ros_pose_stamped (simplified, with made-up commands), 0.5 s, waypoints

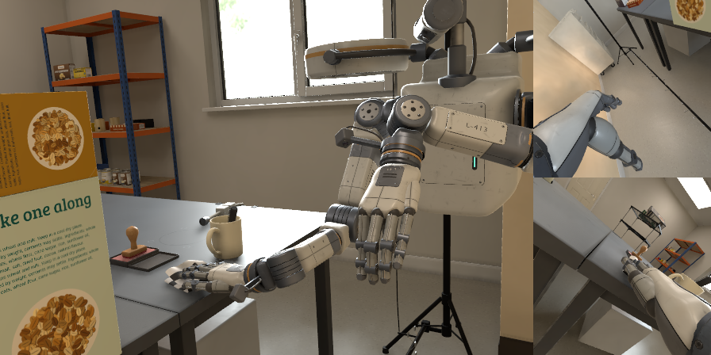R 469 -400 703, -6 -48 -88, -6 -88 48, 30, tips 56 104 74, 27 143 97, 4 153 102, -18 144 98, -40 123 85. L 531 -16 891, 0 0 -100, -100 0 0, 96, tips 15 12 123, 21 -106 124, 4 -106 125, -13 -107 122, -28 -104 102. Camera 1153 202 1136, -82 -54 -17, -54 84 -7
right_pose: {position: {x: 0.4693, y: -0.3999, z: 0.7027}, orientation: {x: 0.968, y: -0.035, z: -0.020, w: 0.246}}
right_gripper: {position: 0.0296}
right_thumb: {thumb_x: 0.0558, thumb_y: 0.1036, thumb_z: 0.0744}
right_index: {index_x: 0.0270, index_y: 0.1434, index_z: 0.0969}
right_middle: {middle_x: 0.0040, middle_y: 0.1530, middle_z: 0.1019}
right_ring: {ring_x: -0.0177, ring_y: 0.1443, ring_z: 0.0978}
right_little: {little_x: -0.0400, little_y: 0.1227, little_z: 0.0849}
left_pose: {position: {x: 0.5311, y: -0.0160, z: 0.8905}, orientation: {x: 0.707, y: -0.707, z: 0.000, w: 0.000}}
left_gripper: {position: 0.0960}
left_thumb: {thumb_x: 0.0150, thumb_y: 0.0120, thumb_z: 0.1231}
left_index: {index_x: 0.0211, index_y: -0.1056, index_z: 0.1242}
left_middle: {middle_x: 0.0040, middle_y: -0.1062, middle_z: 0.1253}
left_ring: {ring_x: -0.0126, ring_y: -0.1069, ring_z: 0.1215}
left_little: {little_x: -0.0282, little_y: -0.1044, little_z: 0.1022}

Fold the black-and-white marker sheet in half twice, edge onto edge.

right_pose: {position: {x: 0.4679, y: -0.4091, z: 0.6894}, orientation: {x: 0.969, y: -0.035, z: -0.020, w: 0.246}}
right_gripper: {position: 0.0298}
right_thumb: {thumb_x: 0.0553, thumb_y: 0.1037, thumb_z: 0.0744}
right_index: {index_x: 0.0270, index_y: 0.1424, index_z: 0.0977}
right_middle: {middle_x: 0.0040, middle_y: 0.1529, middle_z: 0.1023}
right_ring: {ring_x: -0.0178, ring_y: 0.1444, ring_z: 0.0977}
right_little: {little_x: -0.0401, little_y: 0.1227, little_z: 0.0848}
